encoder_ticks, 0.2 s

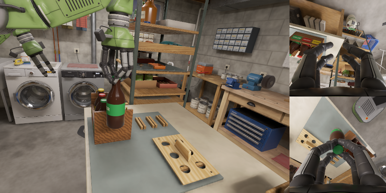R joints 1 29 79 9 110 159 -27, 601 -209 312, 0 0 -100, -71 70 0, 0, tips 19 -5 146, 18 6 146, -18 6 147, -18 -5 147. L joints -4 -61 68 128 52 -140 -20, 342 188 240, 44 0 -90, -21 97 -10, 23, tips 19 20 146, 18 -20 147, -18 -20 146, -18 20 146. Torso joints 834. Base. Camera 505 -670 431, 38 86 -34, 93 -36 11
2060,2376,2948,2152,3296,3861,1744,0,19,-5,146,18,6,146,-18,6,147,-18,-5,147,2005,1348,2820,3509,2637,459,1822,23,19,20,146,18,-20,147,-18,-20,146,-18,20,146,834,0,0,2048

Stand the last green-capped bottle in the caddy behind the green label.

2009,2475,2888,2126,3278,3888,1779,0,18,11,138,18,-16,133,-18,-19,132,-18,19,132,2007,1347,2819,3512,2638,460,1821,23,19,20,146,18,-19,147,-18,-20,146,-18,20,146,834,0,0,2048
